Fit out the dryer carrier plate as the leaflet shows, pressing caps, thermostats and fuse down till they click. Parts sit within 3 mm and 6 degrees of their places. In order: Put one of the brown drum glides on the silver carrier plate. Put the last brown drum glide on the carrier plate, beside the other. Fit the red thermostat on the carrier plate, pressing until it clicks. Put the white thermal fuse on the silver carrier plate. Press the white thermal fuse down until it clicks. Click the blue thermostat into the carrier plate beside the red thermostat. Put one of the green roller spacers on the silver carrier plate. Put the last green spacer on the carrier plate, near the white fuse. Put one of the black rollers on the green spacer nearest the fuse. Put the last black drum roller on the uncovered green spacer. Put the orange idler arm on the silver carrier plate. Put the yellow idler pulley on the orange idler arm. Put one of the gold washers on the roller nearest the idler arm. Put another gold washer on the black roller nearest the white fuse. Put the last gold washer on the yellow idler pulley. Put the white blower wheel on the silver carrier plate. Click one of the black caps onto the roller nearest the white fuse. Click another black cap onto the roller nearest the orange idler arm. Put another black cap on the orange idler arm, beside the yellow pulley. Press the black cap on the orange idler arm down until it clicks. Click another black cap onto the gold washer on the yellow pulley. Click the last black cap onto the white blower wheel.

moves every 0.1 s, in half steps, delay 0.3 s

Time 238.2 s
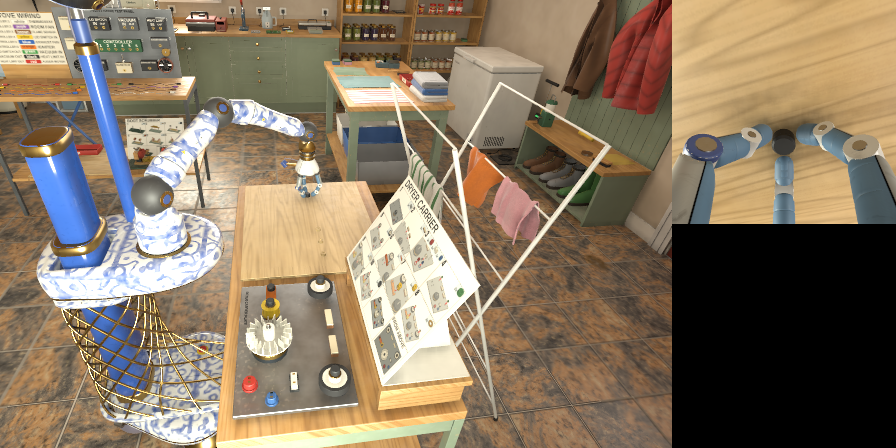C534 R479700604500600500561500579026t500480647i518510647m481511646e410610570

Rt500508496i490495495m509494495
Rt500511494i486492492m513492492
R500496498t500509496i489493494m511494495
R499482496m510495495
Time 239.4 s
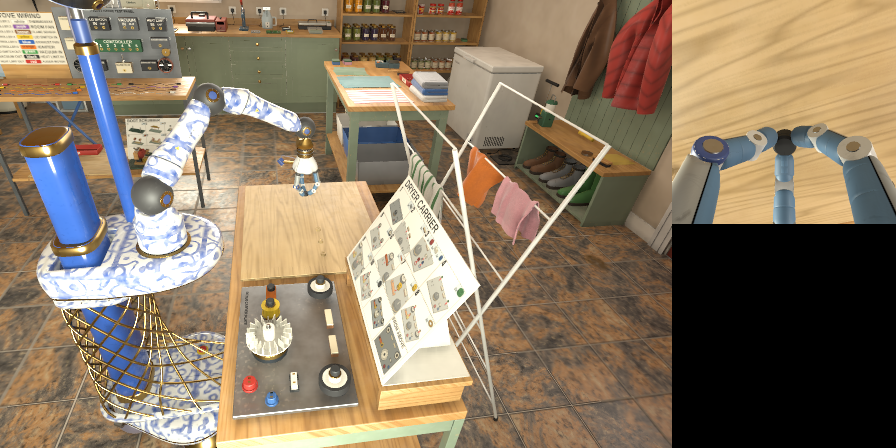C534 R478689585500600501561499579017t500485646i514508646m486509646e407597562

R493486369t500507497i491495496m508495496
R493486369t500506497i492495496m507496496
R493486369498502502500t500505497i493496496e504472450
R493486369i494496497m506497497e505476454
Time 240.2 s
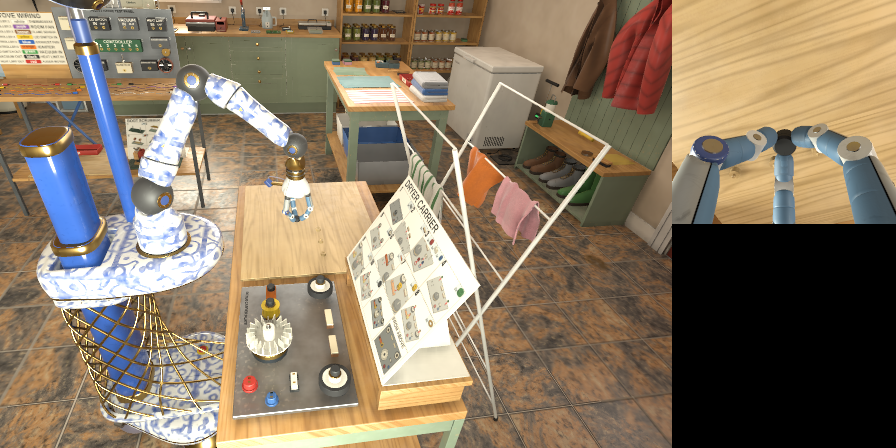C534 R475682531500600501563499578017t500484646i514508646m485509646e404579539

R494486371e519494457
R495486369i489494494m510494495e523498457
R495486369498502500500t500510496i488493494m511493495e529502458
R492486371t500510495m511493494e533506457
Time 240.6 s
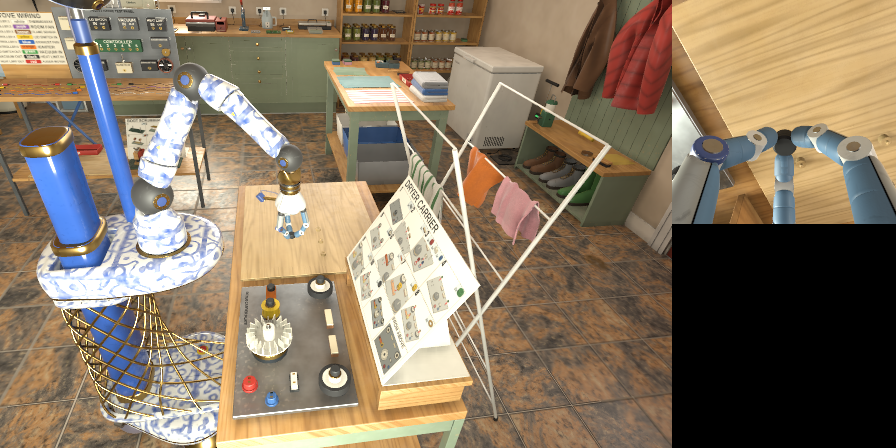C534 R473680503500600501563499577017t500485646i514508646m486509645e406575529

R494486371498502500500i488493493e536510455
R494486371m511493494e538514451
R495486369498502500500t500509496i489493494m510494495e541518448
R495486369e542522442
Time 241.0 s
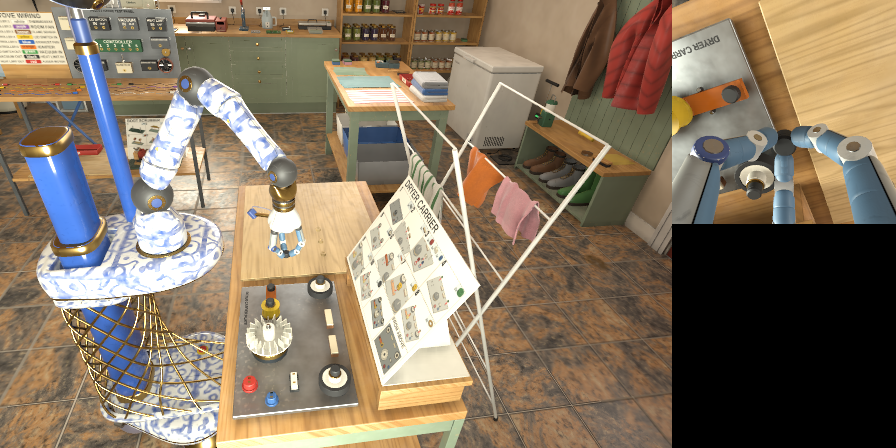C534 R471677475500600501564500577016t500485646i514508646m485509646e412575519

R493486369498502500500e542526438
R492486371e541530432
R494486373498502500500e538534427
R495488382e532534428
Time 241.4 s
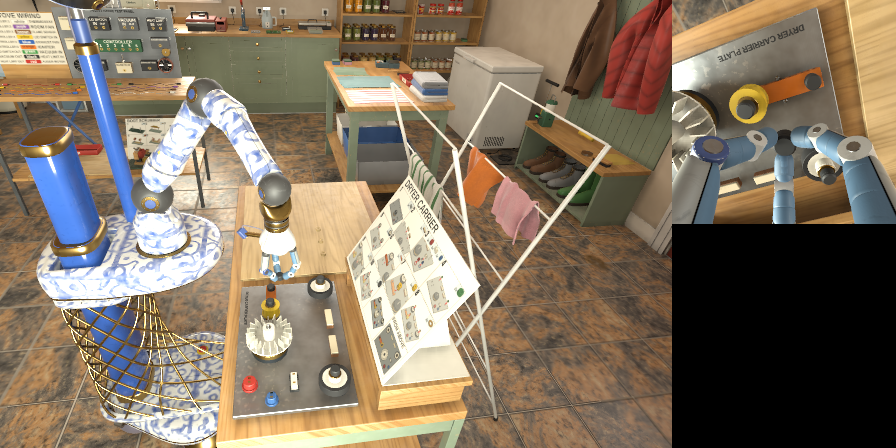C534 R469674448500600501565500576016t500485646i514508646m485509645e421579508

R496490398498502498500e523532433
R496492426t500508496i489495495
R497494455
R499498482
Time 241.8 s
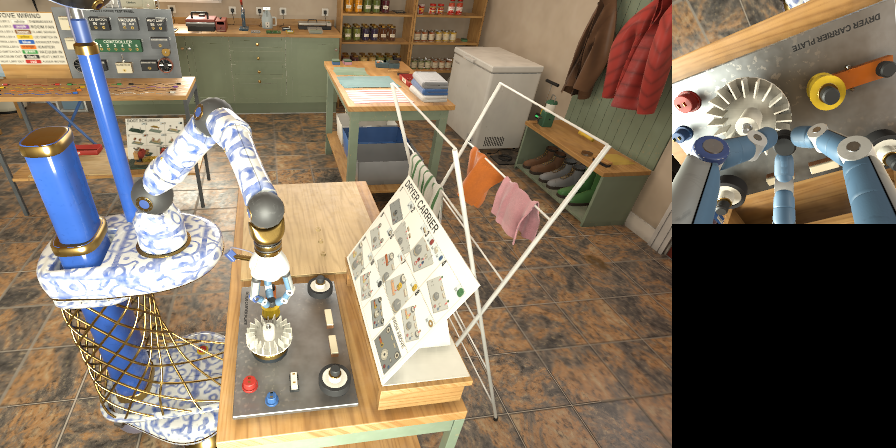C534 R468671422499600501566500575016t500485646i514507646m485509645e429586492

hold
hold
hold
hold
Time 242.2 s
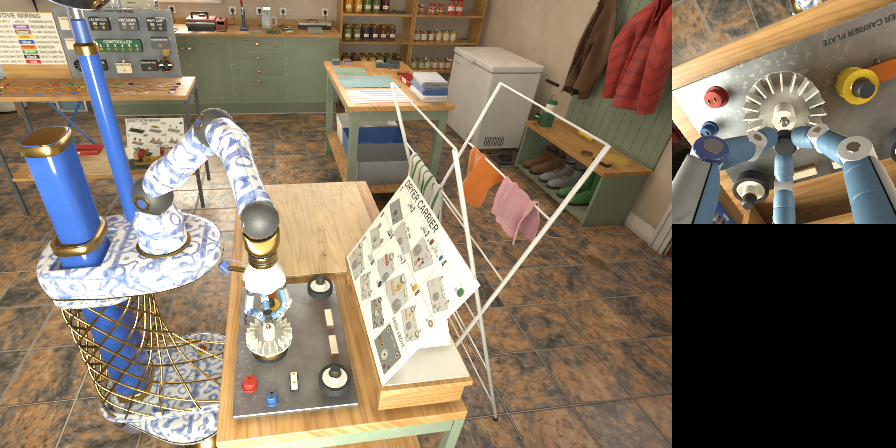C534 R467671413500600500566500575017t500485646i514508646m485509645e430590484

R500504500497500504500
R500510500495500505500
R500516502492500509500
R498520502492500509500
R498520502495500507500
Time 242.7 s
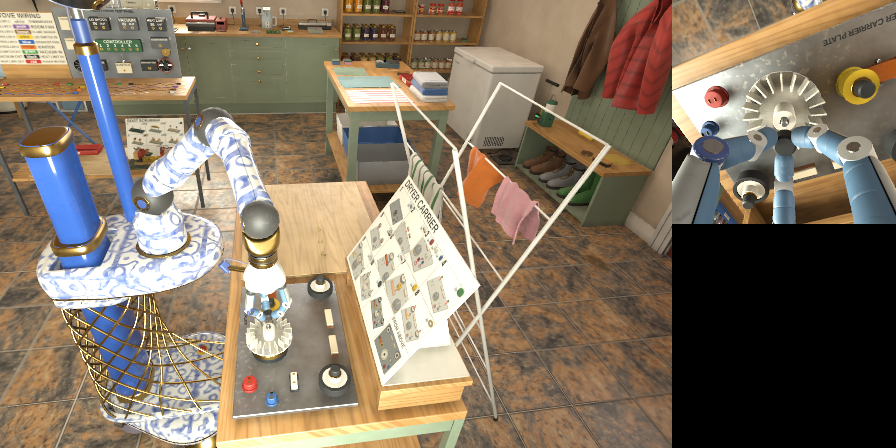C534 R467671413499600499566501575017t500485646i514508646m485509645e431590485

R498518500
R500514500
R500514500t500510495i487492493m512493494
R500516500t500516492i481488488m519489489
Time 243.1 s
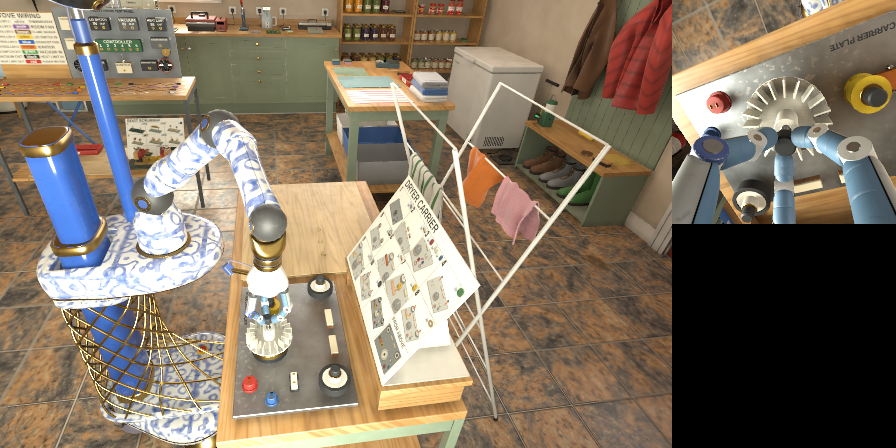C534 R466675414493600495566508575017t500485646i514508646m485509645e433592487

R500516500t500516491i480488487m520488488
R500514500
R500514500m518489488
R500516500t500515492
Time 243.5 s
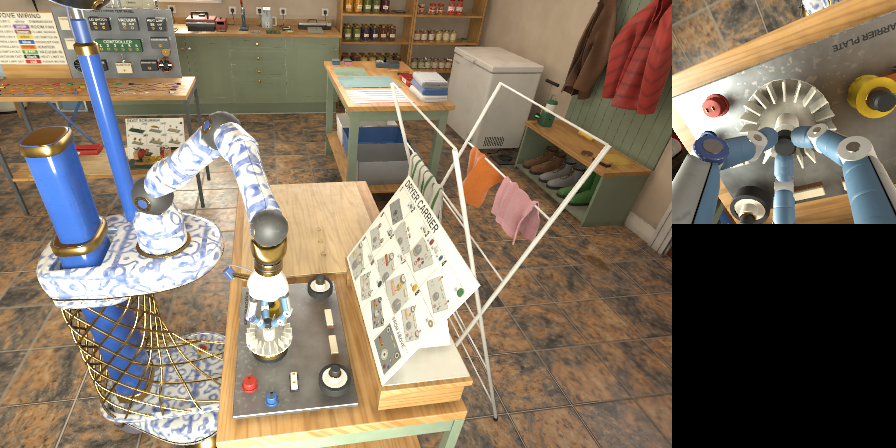C534 R466678414493600495566509575016t500485646i514507646m486508645e434593486

R500518500t500516492i479489487m519488488
R500518500t500518490i477488485m521487486
Rt500519489i475487483m523486484
Rt500520489m524486484
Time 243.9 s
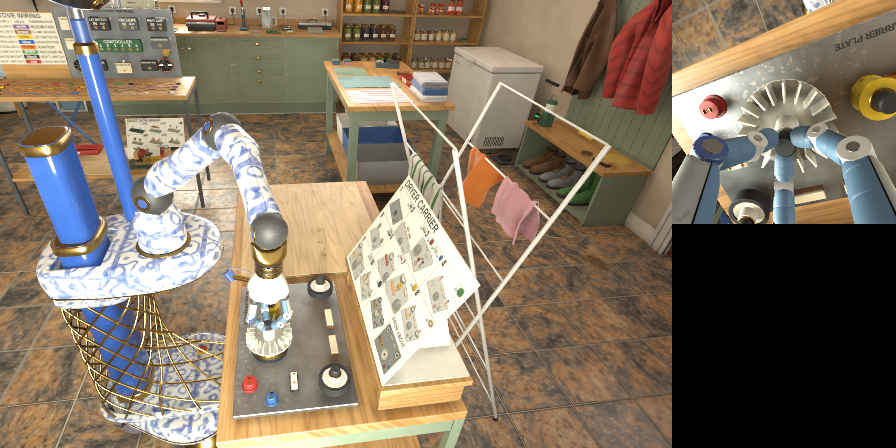C534 R466680414493600494566509575015t500485645i514507645m486508645e434593486

Ri475486483
Ri474486482m525485483
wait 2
R498508500
R498502500t500516492i480489488m519489489
R498502500t500505498i493496497m507496497
Rt500499500i501500500m500500499
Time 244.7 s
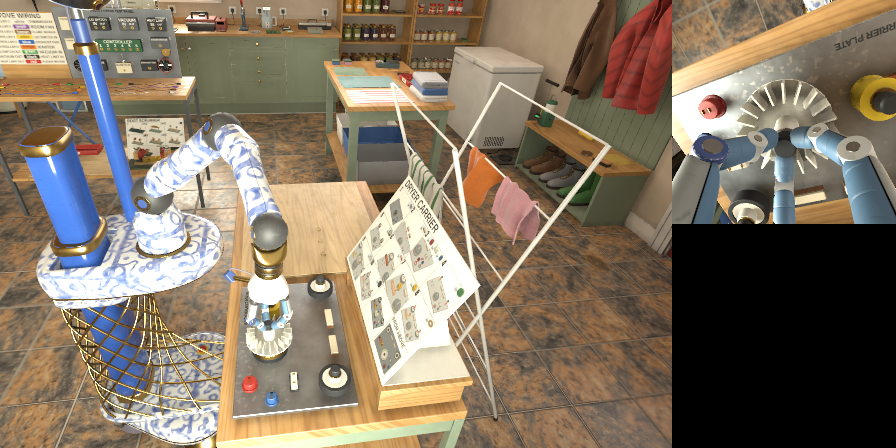C534 R467680414494600494566509575015t500486645i514507645m486508644e434593486

Rt500499500i501500500m499500500
Rt500498500i501500500m499500500
R500502500t500498500i501501500m499500500
Rt500497500i502501500m499501500
Ri502501499m499501499
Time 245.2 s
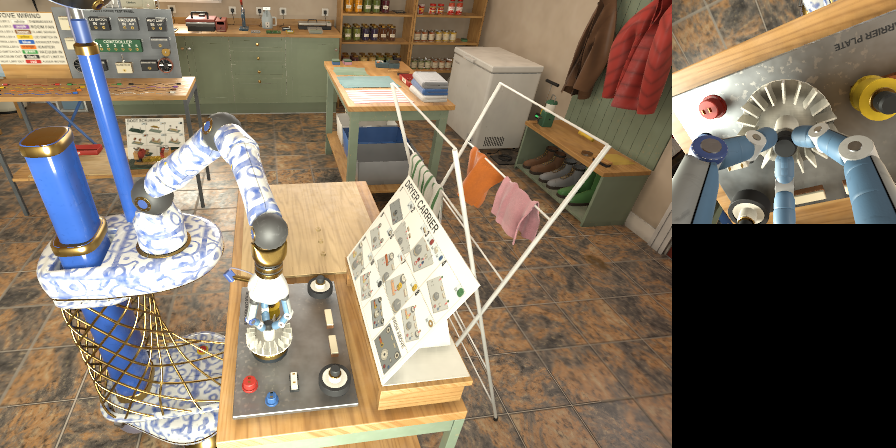C534 R466680414493600494566509575019t500484646i515508646m484510645e434593486

hold
Rm499500500
R500498500t500498500i502501501m499500501
R500484500t500497501i502502502m498501502e499498506
R495468503t500494501i504503502m496502502e492490509
R481446517503500496500t500490501i508505501m491505501e475470518
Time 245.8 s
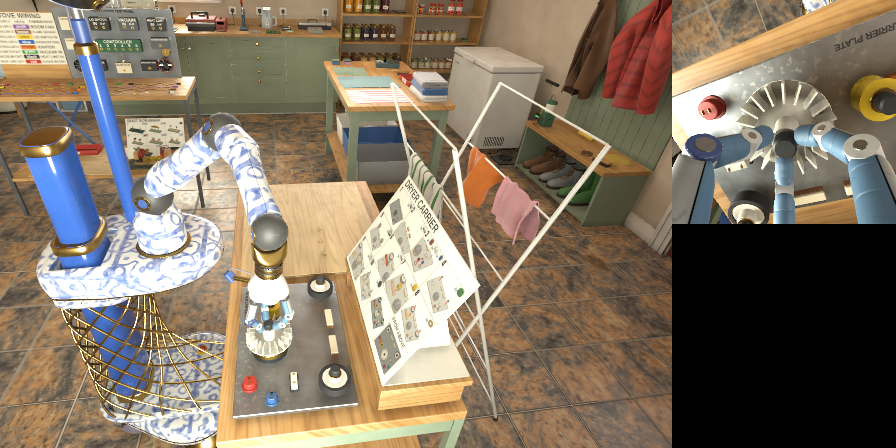C534 R466680414493600495566509575024t500481646i517509645m483510645e434593486

R464432535505500495500t500485500i512508500m487507500e455448529
R445428552505500495500t500483500i515509500m484509500
R435432562505500495500t500487500i512507500
R435444562507500497500
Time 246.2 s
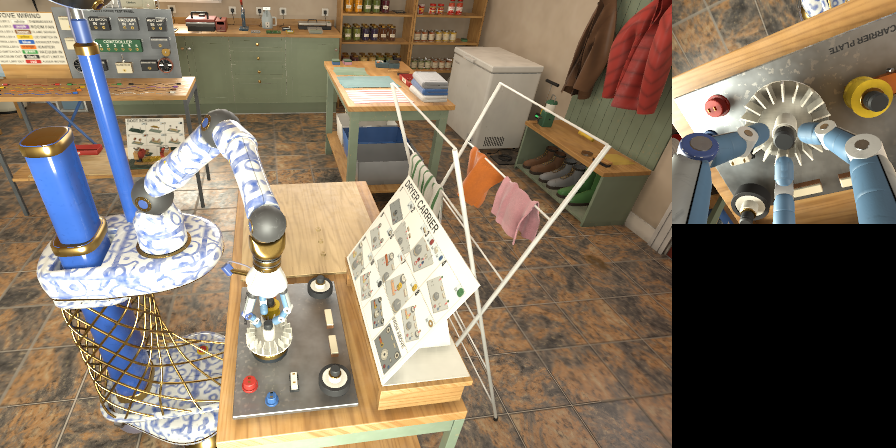C534 R465674415494600495566508575034t500475647i521512647m479512647e432590488

R443456554507500497500i504502500
R459472538
R474484524
R488492512
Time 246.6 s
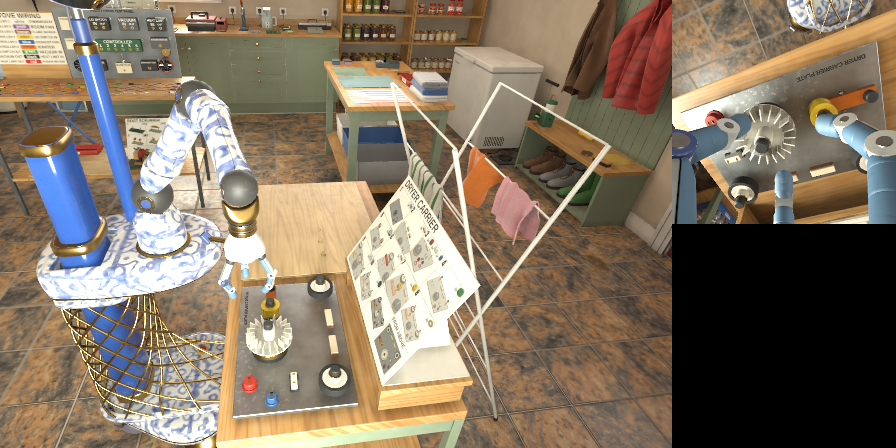C534 R453659427499600498566502575067t500458647i535520647m464521647e416576497

hold
R500500500502500500500
hold
hold
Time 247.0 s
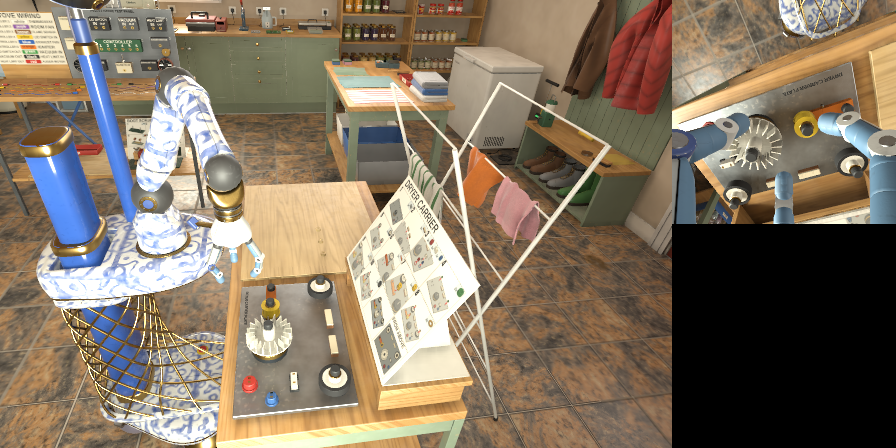C534 R447655433500600499566500575069t500457647i537521647m463521647e406571500

hold
hold
hold
hold
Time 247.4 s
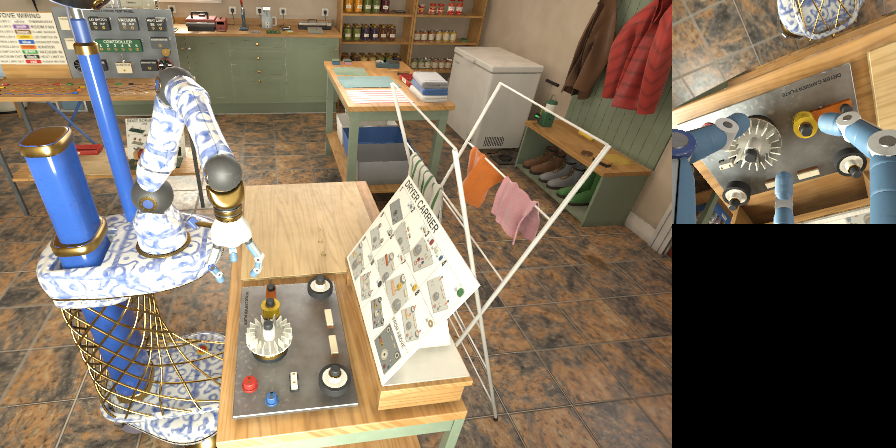C534 R447655433500600500567500575069t500457647i537521647m463521647e406571500

hold
hold
hold
hold
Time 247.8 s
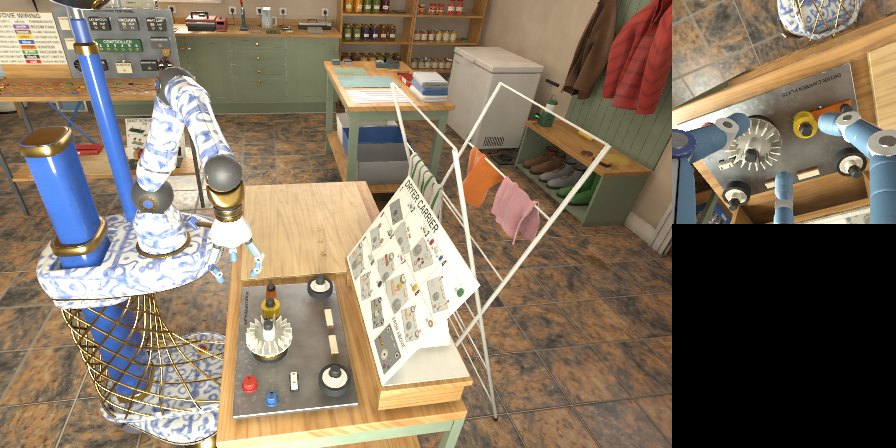C534 R447655433500600500567500575069t500457647i537521647m463521647e406571500

hold
hold
hold
hold
